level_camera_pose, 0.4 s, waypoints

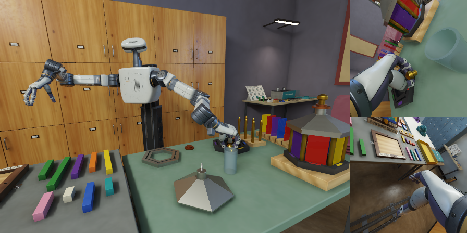R -734 86 906, 0 100 0, -36 0 -93, 96, tips 15 -12 123, 21 106 124, 4 106 125, -13 107 122, -28 104 102. L 246 311 732, 18 93 31, -98 17 7, 23, tips 15 -29 124, 24 -66 125, 6 -67 125, -11 -43 56, -22 -42 51. Base. Camera 368, -1 21 98, 100 4 0
R316521476500600500464500407096t500500500i500500500m500500500r500500500l500500500 L562578433518593531402517507023t500500500i500500500m500500500r500500500l500500500 B500500500

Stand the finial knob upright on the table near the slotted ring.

L543576434523578559407500536008t501489497i499505499m500505498r500501500
